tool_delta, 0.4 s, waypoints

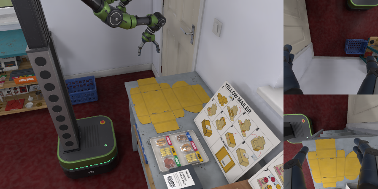R 28 779 1419, 2 100 6, 96 -3 27, 119, tips 0 -69 146, 12 67 147, -12 67 147. L -192 780 1952, 1 100 -1, -99 1 -15, 126, tips 0 97 132, 12 -96 133, -12 -96 133. Base. Camera 977, -2 63 77, 100 3 0

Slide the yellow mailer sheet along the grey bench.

R460564486473533462467t500518500i500483500m500483500 L614386489508508551500t500481512i500520513m500520513 B500500500
